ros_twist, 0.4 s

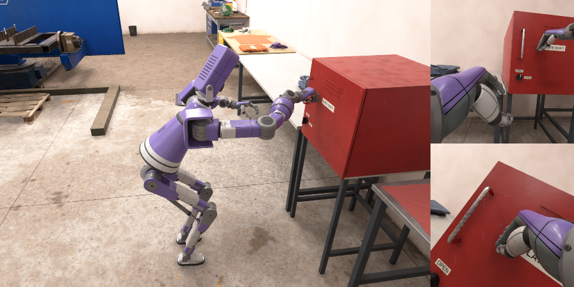R 776 71 1062, 67 25 -70, 65 24 72, 0, tips 15 41 124, 21 51 126, 4 49 125, -12 51 122. L 485 306 883, 51 -60 -62, -85 -23 -47, 47, tips 15 -16 124, 21 -78 125, 4 -78 125, -12 -78 122. Base. Camera -46 -1531 1742, 13 86 -50, 99 -15 0

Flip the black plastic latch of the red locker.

right_twist: {linear: {x: 0.025, y: -0.001, z: 0.000}, angular: {x: 0.00, y: 0.00, z: 0.00}}
right_gripper: {position: 0.000}
right_thumb: {thumb_x: 0.000, thumb_y: 0.000, thumb_z: 0.000}
right_index: {index_x: 0.000, index_y: 0.000, index_z: 0.000}
right_middle: {middle_x: 0.000, middle_y: 0.000, middle_z: 0.000}
right_ring: {ring_x: 0.000, ring_y: 0.000, ring_z: 0.000}
left_twist: {linear: {x: 0.000, y: 0.000, z: 0.000}, angular: {x: 0.00, y: 0.00, z: 0.00}}
left_gripper: {position: 0.046}
left_thumb: {thumb_x: 0.000, thumb_y: 0.000, thumb_z: 0.000}
left_index: {index_x: 0.000, index_y: 0.000, index_z: 0.000}
left_middle: {middle_x: 0.000, middle_y: 0.000, middle_z: 0.000}
left_ring: {ring_x: 0.000, ring_y: 0.000, ring_z: 0.000}
cmd_vel: {linear: {x: 0.000, y: 0.000}, angular: {z: 0.000}}
